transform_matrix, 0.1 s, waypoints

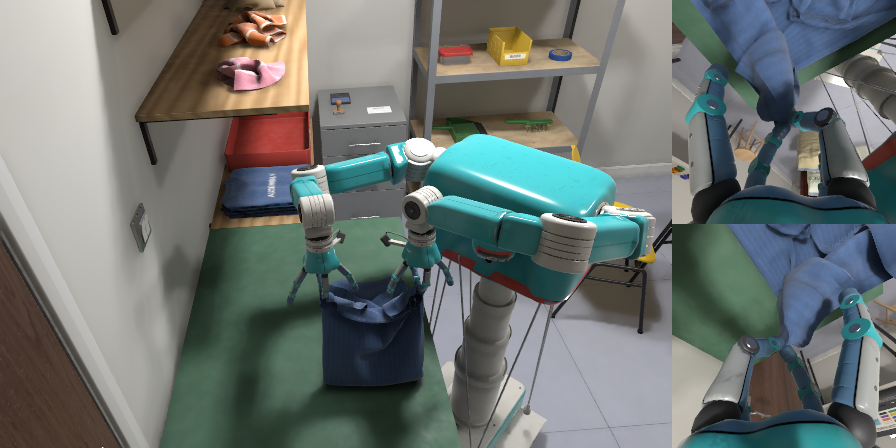R 519 -201 277, 12 13 -98, 55 82 18, 0, tips 0 -9 122, 75 0 122, 0 2 120, -78 0 121. L 363 -41 278, 12 12 -99, -53 -83 -17, 0, tips 0 12 120, 76 0 122, 0 1 118, -75 0 122. Base. Camera 1091 402 1112, -57 -55 -61, -67 74 -4
right matrix: -0.828 0.547 0.121 0.519 0.559 0.818 0.134 -0.201 -0.026 0.179 -0.983 0.277; gripper: 0.000; thumb: 0.000 -0.009 0.122; index: 0.075 0.000 0.122; middle: 0.000 0.002 0.120; ring: -0.078 0.000 0.121
left matrix: 0.839 -0.530 0.119 0.363 -0.542 -0.831 0.121 -0.041 0.035 -0.166 -0.985 0.278; gripper: 0.000; thumb: 0.000 0.012 0.120; index: 0.076 0.000 0.122; middle: 0.000 0.001 0.118; ring: -0.075 0.000 0.122
base: 0.000 0.000 0.000

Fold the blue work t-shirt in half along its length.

right matrix: -0.830 0.555 0.048 0.477 0.557 0.828 0.062 -0.242 -0.005 0.078 -0.997 0.239; thumb: 0.000 0.013 0.106; index: 0.076 0.000 0.121; middle: 0.000 -0.025 0.095
left matrix: 0.841 -0.538 0.048 0.321 -0.540 -0.840 0.047 -0.082 0.015 -0.066 -0.998 0.240; thumb: 0.000 -0.006 0.108; index: 0.075 0.000 0.122; middle: 0.000 0.023 0.098; ring: -0.076 0.000 0.121
